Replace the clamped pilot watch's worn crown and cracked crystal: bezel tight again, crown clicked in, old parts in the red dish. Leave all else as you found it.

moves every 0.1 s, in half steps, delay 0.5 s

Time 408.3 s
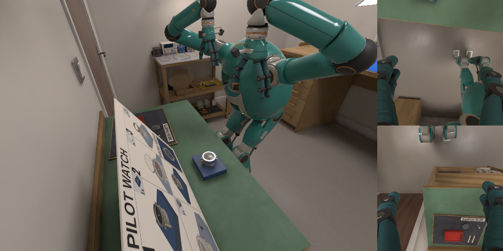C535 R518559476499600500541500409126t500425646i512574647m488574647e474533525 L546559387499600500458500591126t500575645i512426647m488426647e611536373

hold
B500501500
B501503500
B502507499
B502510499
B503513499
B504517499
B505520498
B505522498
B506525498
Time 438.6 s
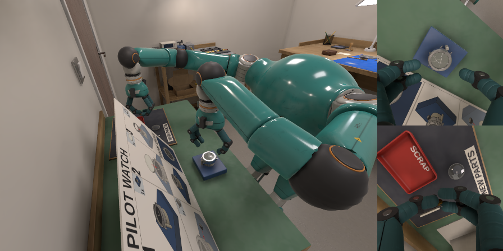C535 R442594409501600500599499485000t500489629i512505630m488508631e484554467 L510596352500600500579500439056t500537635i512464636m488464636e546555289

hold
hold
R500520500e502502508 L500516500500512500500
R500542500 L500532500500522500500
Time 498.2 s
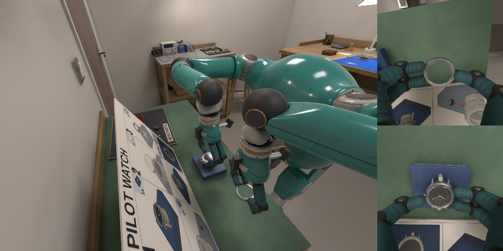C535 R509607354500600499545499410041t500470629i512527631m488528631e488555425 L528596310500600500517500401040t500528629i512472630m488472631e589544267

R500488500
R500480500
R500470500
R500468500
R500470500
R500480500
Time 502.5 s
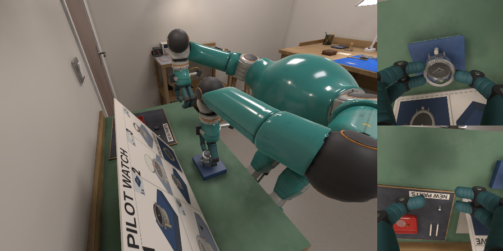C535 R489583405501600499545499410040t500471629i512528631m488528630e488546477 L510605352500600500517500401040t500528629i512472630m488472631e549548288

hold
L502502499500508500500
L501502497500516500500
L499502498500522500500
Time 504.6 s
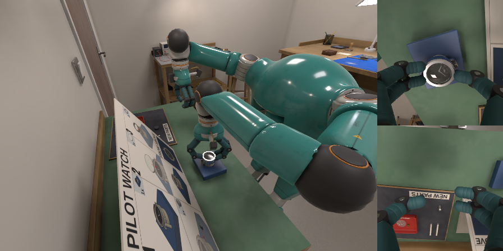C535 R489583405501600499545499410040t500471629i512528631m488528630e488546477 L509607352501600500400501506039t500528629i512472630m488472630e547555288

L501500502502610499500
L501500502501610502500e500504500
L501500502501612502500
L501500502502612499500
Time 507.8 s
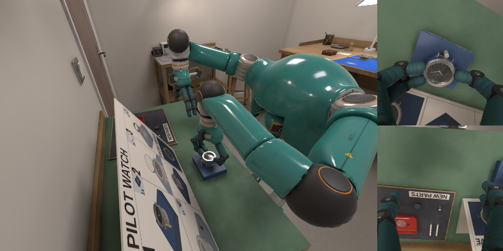C535 R489583405501600499545499410126t500426646i512573647m488573647e488546476 L510607352500600500567501426039t500528629i512472630m488472630e546564288

R448520509464542465500t500505500i500488500m500488500 L500498500500460500500t500505503i500494504m500495504
R448522509465540463500t500506500i500487500m500488500 L500500500500440500500
R448522509467536459500t500507500i500488500m500488500e515528531 L501500502500424500500i500498502e499486503
R447522507469534453500t500508500i500488500m500488500 L501500502499412498500
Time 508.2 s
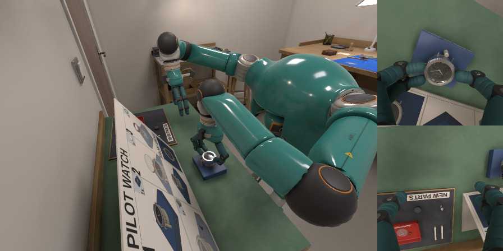C535 R483585405512598484528482406106t500438646i512561647m488561647e490550484 L510606352500600500567500426041t500529630i512471631m488471631e546564288

R448522506471530450500t500509500i500488500m500488500 L499500503500402500500
R450526505473528449500t500509500i500488500m500488500 L499502503500396500500
R453526506473526449500t500509500i500488500m500488500 L498500501500396500500
R458534503475524452500t500509500i500488500m500488500 L498500501500396500500
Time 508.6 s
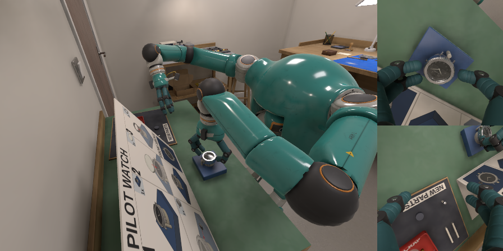C535 R473589406527584453491454412086t500445645i512548647m488548647e494558495 L510606352499600500585501447052t500535632i512466634m488465634e546563288

R465542499479522459500t500512500i500488500m500488500e497574486 L498500501500396500500e501486502
R482542492488514475500t500512500i500493500m500490500e499568487 L498500501500396500500
R499538489t500512500i500495500m500495500e502548492 L498500501500396500500
R505520493t500512500i500496500m500496500 L500498500500396500500
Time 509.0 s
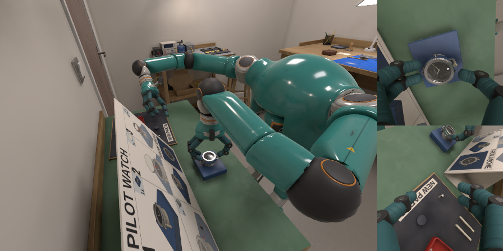C535 R462593407540559429453447430062t500455645i512534647m488534647e495566496 L510606353500600500599500516053t500535633i512465635m488465635e546561288

R503508498500500500500i500499500m500499500 L499500498499396498500
Rt500502499i500496499m500495499 L499500498500394500500
Rt500503500i500499500m500499500 L497500499498394501500
Rt500502500i500498500m500498500 L499500498498396501500e503482501
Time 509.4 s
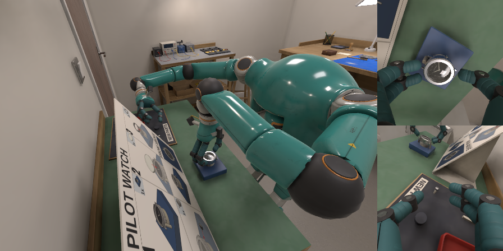C535 R454601407542535416429455446037t500467646i512521647m488521647e494581494 L510606353500600500559500581053t500535633i512465635m488465635e546558289

Rt500506499i500497499m500497499 L499500498500396500500
Rt500501500i500499500m500501500 L499500498500396500500
Rt500503499i500498499m500498499 L499500498500396500500
Rt500500501i500502501m500502501 L499500498500396500500
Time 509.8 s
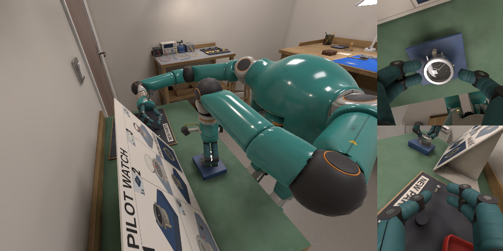C535 R455604406542534416428456446023t500478645i512518647m488518647e494583493 L510606353500600500485500599053t500535633i512465635m488465635e546557288

L502500499500396500500
Rt500500501 L502500499500396500500
Ri500501500m500501500 L501500497500396500500e504484500
L501500497500396500500
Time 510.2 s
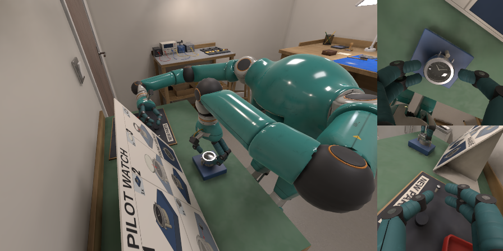C535 R455604406542534416428455446017t500481645i512515646m488515646e494583493 L509606353500600500419500559053t500535633i512465635m488465635e547554288

L502498499500396500500
L503500501500396500500
L502500499500398500500
L502500499500406500500e503486501
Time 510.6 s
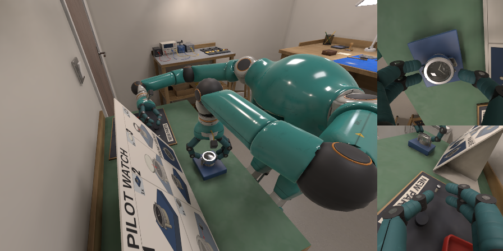C535 R455604406542534416428456446018t500481646i512517647m488516647e494583493 L509606352500600500401500485053t500535633i512465635m488465635e548553288

L502500499500418500500
L501500502500432500500
L500502500499448498500
L500500500500470500500
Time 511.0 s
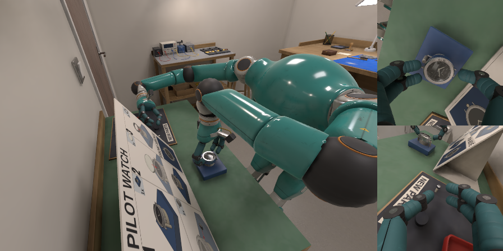C535 R455604406542534416428455446018t500482646i512517647m488517647e494583493 L510606352500600501440500420053t500535633i512465635m488465635e548550288

L500498500500490500500
hold
L500500500
R501500497 Lt500497498i500504496m500504496
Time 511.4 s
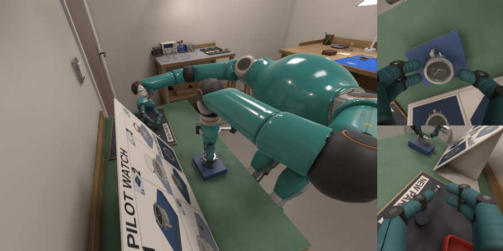C535 R455604406542534416428456446018t500482646i512517647m488517647e494583493 L510606352499600500498500400053t500535633i512465635m488465635e549548288

R506502487e502514499 L499504503t500494497i500505496m500505496
R514502476e502524496 L498506504t500495497e498498504
R519504468 L498506501t500498498i500504499m500504499
R520502466498500501500 L500504500t500502501i500505500m500505500
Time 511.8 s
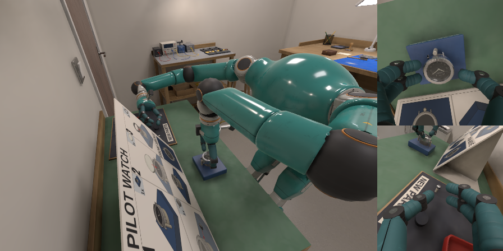C535 R455604406542534416428456446018t500482646i512517647m488517647e494583493 L510606352500600500512500401053t500535633i512465635m488465635e549547288

R519504468 L500506500t500505503i500505500m500505500
R517504474 L500506500t500501502i500500499m500500499
R510502485 Lt500492498i500502499m500502499
L502504499500504500500t500487495i500504498m500504498
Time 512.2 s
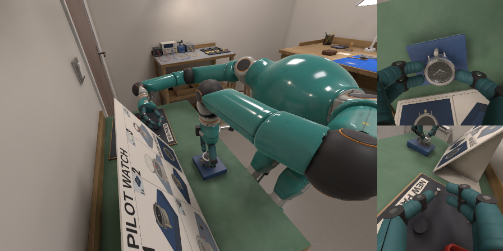C535 R457604402542535416428456446018t500482646i512517647m488517647e494586493 L510607352500600500512500401044t500530630i512470631m488470631e549547288

L500502500500522500500t500487495i500506498m500506498
L500500500500544500500i500507498m500507498
L498500501500564500500t500490496
L498502501500580500500
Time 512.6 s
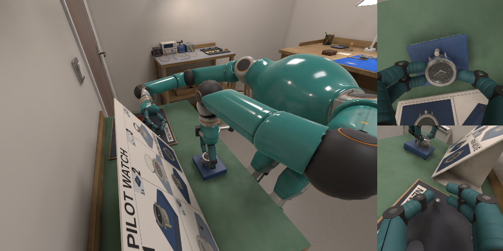C535 R461605396542534416429455446018t500482646i512517647m488517647e494588492 L510607353500600500511500401044t500533632i512472630m488473631e548547288

L499502503500596500500t500491497
L501502502500608500500
L501502502500612500500e497508502
L501502502500612500500
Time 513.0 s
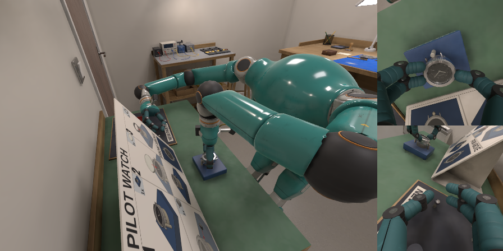C535 R461605396542534416429455446018t500482646i512517647m488517647e494588491 L510608352500600500489500401040t500529630i512472630m488472630e549548288

L501502502500612500500
L500502500500612500500
L500502500500612500500
L500502500500612500500e498504501
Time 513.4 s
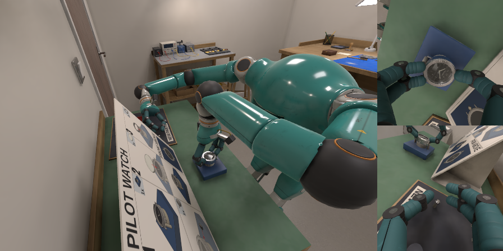C535 R461605396542534416429455446018t500482646i512517647m488517647e494588491 L510608352500600501425500434040t500529630i512472630m488472630e548551288

L500502500500612500500
L500502500500612500500
L500502500500612500500
L500502500500612500500
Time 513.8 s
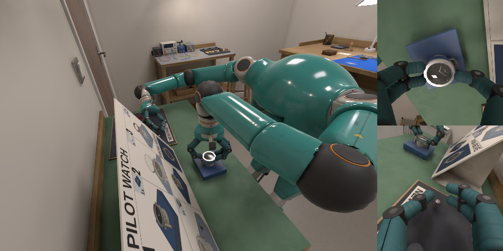C535 R461605396542534416429455446018t500482646i512517647m488517647e494588491 L510608352500600500401500511040t500529630i512472630m488472630e547554288

L500502500500612500500
L500502500502612499500
L500502500502612499500e501508497
L500502500500614500500
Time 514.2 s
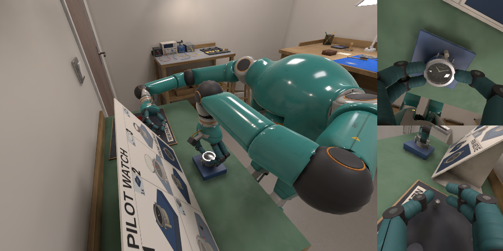C535 R461605396542534416429455446018t500482646i512517647m488517647e494588491 L510608353501600500442500581040t500529630i512472630m488472630e547555288

L500502500500612500500
L499502498500612500500
L499502498502612499500e500506500
L498502501502612499500
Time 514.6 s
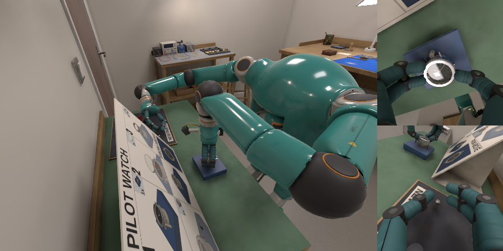C535 R461605396542534416429455446018t500482646i512517647m488517647e494588491 L510608353501600500522500598040t500529630i512472630m488472630e546558288

L498502501500612500500
L497502499500612500500
L497502499500602500500
L498502501500588500500
